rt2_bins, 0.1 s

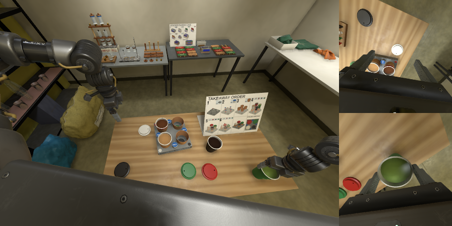R 324 -491 126, 0 0 -100, -20 -98 0, 89. L 450 328 312, 0 0 -100, 93 36 0, 108. Base. Camera 123 9 778, 60 9 -80, 15 -99 0

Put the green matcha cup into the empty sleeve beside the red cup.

0 136 143 138 128 128 129 73 128 128 128 128 128 128 4 128 128 128
